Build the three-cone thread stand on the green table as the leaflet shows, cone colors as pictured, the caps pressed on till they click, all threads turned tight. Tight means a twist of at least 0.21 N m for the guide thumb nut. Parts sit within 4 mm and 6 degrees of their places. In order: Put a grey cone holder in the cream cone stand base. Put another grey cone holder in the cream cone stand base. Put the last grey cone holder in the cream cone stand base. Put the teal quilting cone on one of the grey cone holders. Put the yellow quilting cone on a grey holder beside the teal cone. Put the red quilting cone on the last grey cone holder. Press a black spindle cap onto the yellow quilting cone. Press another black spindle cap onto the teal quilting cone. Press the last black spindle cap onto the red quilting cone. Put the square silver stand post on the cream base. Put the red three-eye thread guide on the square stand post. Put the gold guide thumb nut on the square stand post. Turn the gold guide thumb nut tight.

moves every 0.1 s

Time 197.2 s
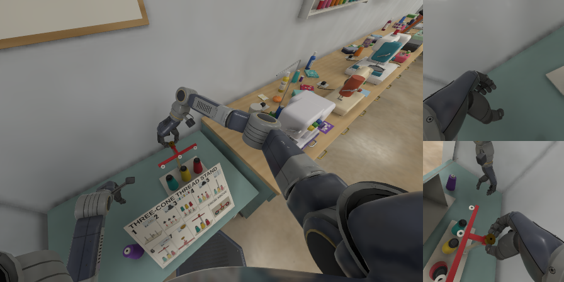C551 R453628350500600500411500455022t515528625i524565626m506564625r490540566l479539559e539576323 L402655297500600500572500430050t515485624i521421626m504421625r488420622l473418609e434623202

Rt500500499m500495500
Rt500503499i500497499m500500499
Rt501510498i500495499m500499499r500500499
Rt501515497i499493498m500497498r500500497l500500498
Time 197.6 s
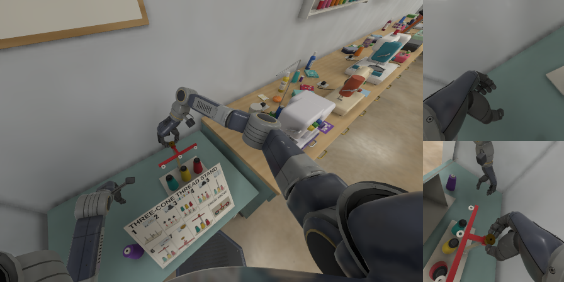C551 R453628350500600500411500455021t515528624i524565626m506562625r490540566l479539559e539576323 L402655297500600500572500430050t515485624i521421626m504421625r488420622l473418609e434623202

Rt501516496i499492498m500495498l501500497
Ri499491497r500500497
Rt501514496r500500497l501501497
Rr500500497
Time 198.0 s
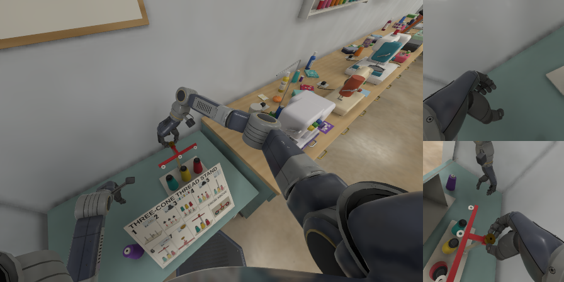C551 R453628350500600500411500455019t514530624i524564626m506562625r490540562l479539556e539576323 L402655297500600500572500430050t515485624i521421626m504421625r488420622l473418609e434623202

Rt502514496r500500497l500500498
R501499498500508500500i498491498r500500497l500500498
R501500498500519500500
R502500499501529500500e528501503
